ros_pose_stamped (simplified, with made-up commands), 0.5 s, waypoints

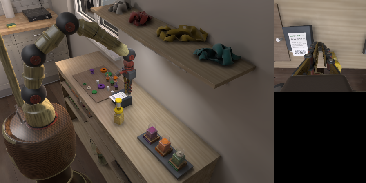R 599 -95 181, 0 1 -100, -1 -100 -1, 12. Base. Camera -130 -1107 1112, 50 63 -60, 79 -61 2
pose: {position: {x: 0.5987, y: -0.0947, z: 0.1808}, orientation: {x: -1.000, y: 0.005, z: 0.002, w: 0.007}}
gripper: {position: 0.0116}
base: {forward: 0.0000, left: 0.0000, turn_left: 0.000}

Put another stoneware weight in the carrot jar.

pose: {position: {x: 0.5767, y: -0.2951, z: 0.1859}, orientation: {x: -1.000, y: 0.005, z: -0.001, w: 0.001}}
gripper: {position: 0.0074}
base: {forward: 0.0002, left: 0.0000, turn_left: 0.000}
